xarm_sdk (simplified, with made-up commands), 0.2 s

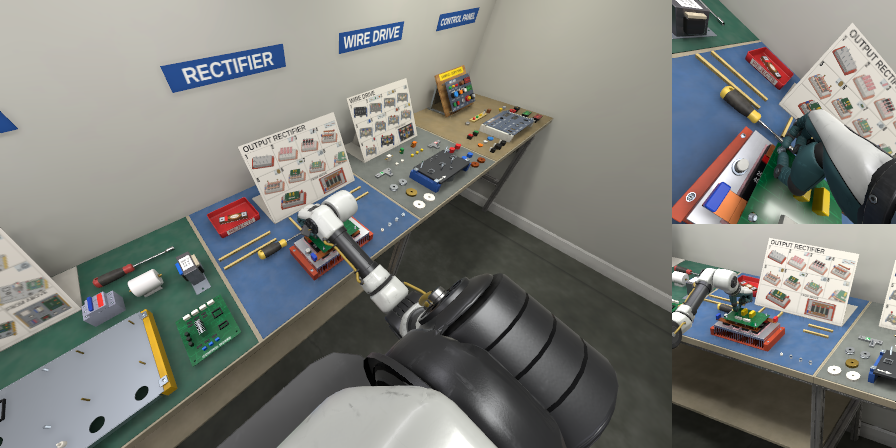R 505 -319 80, 8 1 -100, 99 12 8, 0, tips 17 35 106, 19 57 108, 6 43 70, -10 41 62, -22 40 56. Base. Head -40 48. Camera 51 -55 699, 51 -43 -74, -64 -77 0
arm.set_servo_cartesian([504.9, -319.4, 79.9, 175.5, -0.3, 97.1])
arm.set_gripper_position(0)
arm.move_thumb(17.3, 34.9, 106.2)
arm.move_index(18.7, 56.5, 108.3)
arm.move_middle(6.0, 43.2, 69.6)
arm.move_ring(-10.0, 41.1, 61.8)
arm.move_little(-21.7, 39.5, 56.2)
base.move(0.0, 0.0, 0.0)
head.move(-39.9, 47.8)

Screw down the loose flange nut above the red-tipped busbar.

arm.set_servo_cartesian([503.3, -319.7, 79.5, 175.4, 0.1, 72.8])
arm.move_thumb(17.7, 37.8, 104.1)
arm.move_index(19.4, 52.1, 106.2)
arm.move_middle(5.9, 43.2, 70.4)
arm.move_ring(-10.0, 41.2, 61.5)
arm.move_little(-21.4, 39.2, 56.6)
